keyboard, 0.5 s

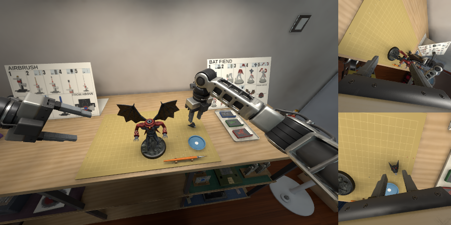R 126 380 407, -3 100 4, 88 1 47, 41. L -277 257 238, 59 71 39, 60 -71 38, 85. Base. Head 0 40. Camera 454, 0 64 76, 100 0 0

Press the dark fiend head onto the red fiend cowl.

R> f5 w2 e1 l1
